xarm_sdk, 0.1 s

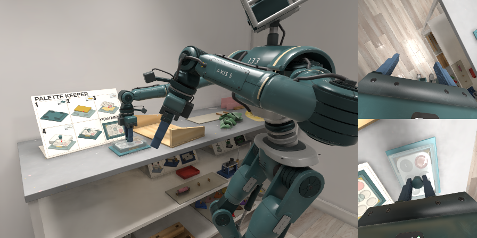R 590 -248 53, -1 -1 -100, -51 86 0, 27. L 449 256 245, 41 -9 -91, -21 -98 0, 90. Base. Camera 461 813 447, -11 -96 -27, -99 11 0
right.set_servo_cartesian([589.8, -248.1, 53.2, -179.9, -1.0, -149.1])
right.set_gripper_position(205)
left.set_servo_cartesian([449.3, 256.4, 244.5, -180.0, -24.9, -12.4])
left.set_gripper_position(699)
base.move(0.0, 0.0, 0.0)

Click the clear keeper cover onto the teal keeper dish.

right.set_servo_cartesian([590.0, -247.5, 59.0, -179.7, -0.9, -149.1])
right.set_gripper_position(0)
left.set_servo_cartesian([448.9, 256.6, 245.1, -180.0, -24.9, -12.4])
base.move(-0.1, -0.1, 0.0)
